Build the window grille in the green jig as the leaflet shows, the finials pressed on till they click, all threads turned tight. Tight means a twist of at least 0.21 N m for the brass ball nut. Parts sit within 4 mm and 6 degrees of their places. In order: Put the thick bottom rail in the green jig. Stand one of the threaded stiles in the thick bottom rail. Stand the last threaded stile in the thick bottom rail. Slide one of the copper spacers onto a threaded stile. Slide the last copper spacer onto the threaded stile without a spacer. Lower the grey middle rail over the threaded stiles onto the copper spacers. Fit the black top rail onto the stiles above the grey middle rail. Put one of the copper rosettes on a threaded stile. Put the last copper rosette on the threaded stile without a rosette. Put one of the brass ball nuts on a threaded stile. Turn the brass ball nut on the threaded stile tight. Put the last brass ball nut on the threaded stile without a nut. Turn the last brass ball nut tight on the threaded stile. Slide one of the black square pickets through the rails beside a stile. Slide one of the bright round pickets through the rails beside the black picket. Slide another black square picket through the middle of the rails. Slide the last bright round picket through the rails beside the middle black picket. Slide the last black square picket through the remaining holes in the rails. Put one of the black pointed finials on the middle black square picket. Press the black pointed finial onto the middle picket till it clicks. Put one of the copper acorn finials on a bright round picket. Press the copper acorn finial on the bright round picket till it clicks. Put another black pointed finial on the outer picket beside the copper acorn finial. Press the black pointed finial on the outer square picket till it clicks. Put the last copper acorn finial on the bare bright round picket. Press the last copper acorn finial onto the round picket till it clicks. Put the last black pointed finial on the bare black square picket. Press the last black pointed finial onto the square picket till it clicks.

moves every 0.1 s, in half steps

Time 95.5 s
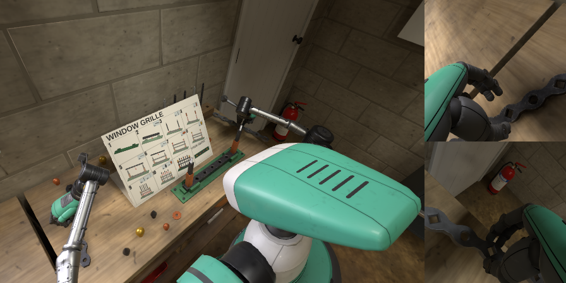C545 R568679463497600502549499587021t513529624i524564625m505565625r490542556l480537558e635643410 L418688333500600501585500552040t514480624i524426626m506426626r490460566l478460559e455649263

R511400476500466500500
R507398468500464500500
R500400464500462500500
R492406458499462497500
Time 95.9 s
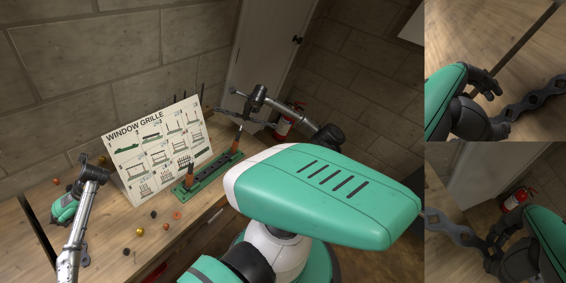C545 R569662458497600502528499596021t513529624i524564625m505566625r490542556l480537558e642637407 L418688333500600501585500552040t514480624i524426626m506426626r490460566l478460559e455649263

R485412454499462497500
R480420448498464499500
R475426445500464500500
R468436440500462500500
